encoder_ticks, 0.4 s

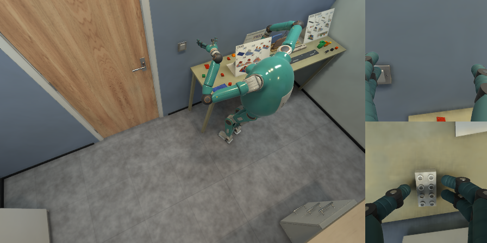R joints 94 100 -121 81 117 -54 -76, 365 -622 839, -1 0 -100, 45 90 0, 43, tips 0 -31 145, 12 29 147, -12 29 147. L joints 45 62 6 133 -127 58 -55, 521 204 1242, 88 -48 -7, -48 -88 6, 126, tips 0 75 145, 12 -74 147, -12 -74 147. Torso joints 463. Base. Camera -197 1189 2096, 32 -35 -88, -68 -73 4
3123,3186,676,2969,3376,1438,1183,43,0,-31,145,12,29,147,-12,29,147,2564,2750,2111,3556,602,2704,1421,126,0,75,145,12,-74,147,-12,-74,147,463,0,0,2048

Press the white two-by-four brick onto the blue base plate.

3094,3167,674,2958,3392,1468,1176,44,0,-31,145,12,30,146,-12,30,146,2564,2750,2111,3556,602,2704,1421,126,0,75,145,12,-74,147,-12,-74,147,463,0,0,2048
